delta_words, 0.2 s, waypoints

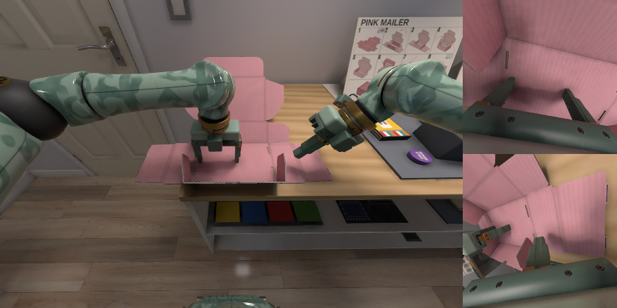R 176 298 267, -54 84 6, 84 55 0, 0. L -37 342 285, 0 100 1, 100 0 0, 95. Base. Head 0 49. Camera 1207, 0 75 66, 100 0 0

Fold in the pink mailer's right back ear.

R right 33 down 3 away 47 tipaway 3 cw 2 tipleft 9 open 1 L down 8 near 1 tipaway 0 open 1 B500500500
